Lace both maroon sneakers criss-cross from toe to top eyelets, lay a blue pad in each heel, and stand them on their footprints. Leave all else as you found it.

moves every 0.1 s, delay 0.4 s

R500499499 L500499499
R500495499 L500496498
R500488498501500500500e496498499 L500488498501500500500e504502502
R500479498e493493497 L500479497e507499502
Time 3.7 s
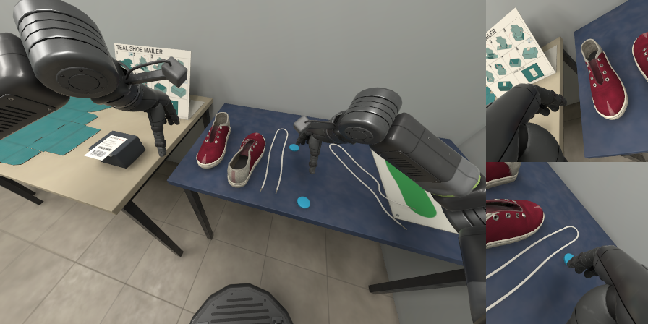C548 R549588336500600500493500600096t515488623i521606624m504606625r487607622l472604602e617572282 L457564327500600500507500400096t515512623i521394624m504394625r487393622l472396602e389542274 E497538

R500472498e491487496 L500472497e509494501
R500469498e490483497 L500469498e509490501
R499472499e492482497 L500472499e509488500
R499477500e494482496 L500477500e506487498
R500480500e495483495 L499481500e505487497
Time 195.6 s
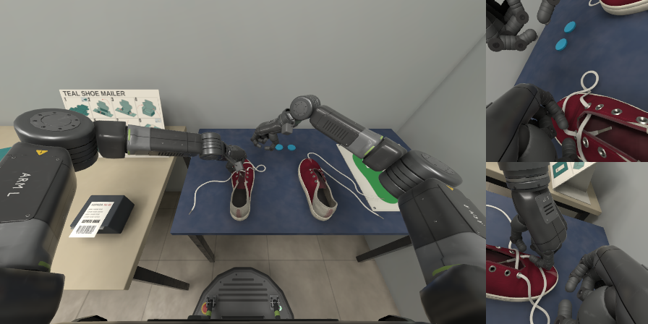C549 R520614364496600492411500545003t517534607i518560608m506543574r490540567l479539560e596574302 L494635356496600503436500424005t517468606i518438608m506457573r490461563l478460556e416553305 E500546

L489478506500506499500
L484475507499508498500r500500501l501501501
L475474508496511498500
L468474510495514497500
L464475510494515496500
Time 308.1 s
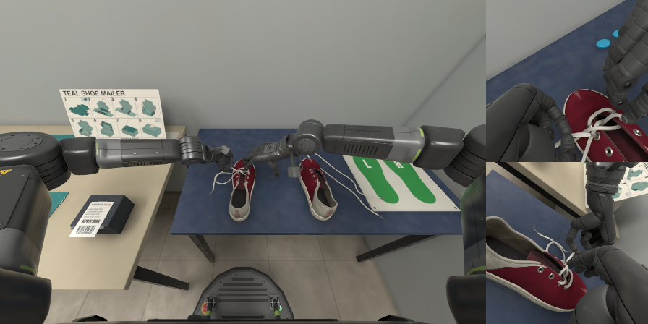C549 R517619338500599513404497526096t515488623i521606624m504606625r487607622l472605602e610552296 L489630352533594491476500403000t518461607i519449608m507457568r490459560l478460554e401560296 E500546

R498530500507497498500
R501532509 L500499500
R502526511
R501520509e496508502
R501518508
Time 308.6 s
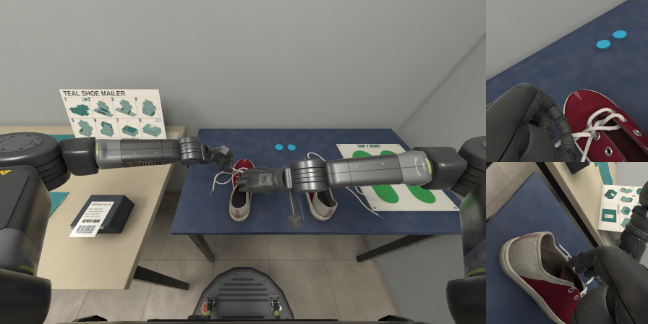C549 R514624322504592540401499511096t515488623i521606624m504606625r487607622l472605602e612559295 L489630353534594492476500403000t518461607i519449608m507457568r490459560l478460554e401560297 E500546

R501511504 L501501497499500499500
R501504502 L503503497498502498500
L504503498498506498500
L505502499499511499500
L505501500500515500500
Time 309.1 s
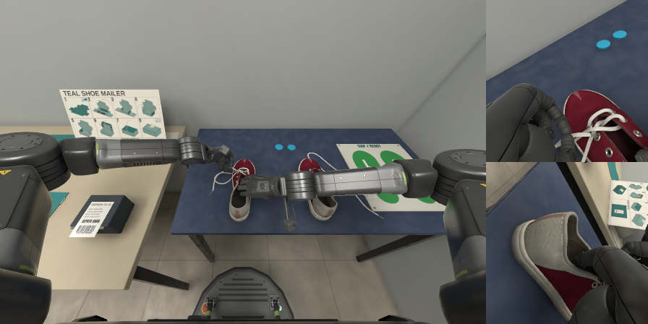C549 R515637327505591542401500511096t515488623i521606624m504606625r487607622l472605602e609566295 L489630353534594492476500403000t518461607i519449608m507457568r490459560l478460554e401560297 E500546

L506501500502517501500e512486508
L506500500504517503500
Ri499499500 L507499499506515505500
R500500499 L507500496507512507500
L508500494509509508500
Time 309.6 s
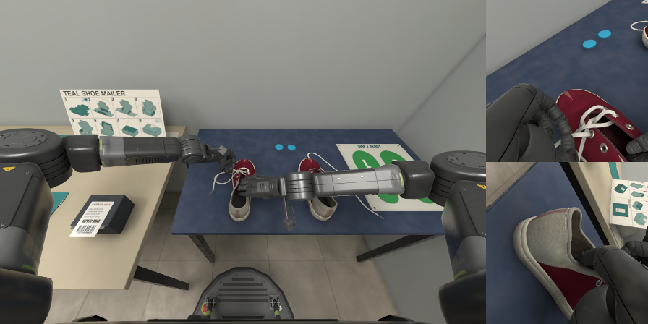C549 R515638328504591542401500511096t515488623i521606624m504607625r487607622l472605602e609567295 L491632352534593485464498407000t518461607i519449608m507457568r490459560l478460554e403558298 E500546

Ri500501500m500499500 L507500494511509506500
L505499495513509503500
L503499496512508502500
L503499496509506501500
Ri501499500 L501499498505503500500
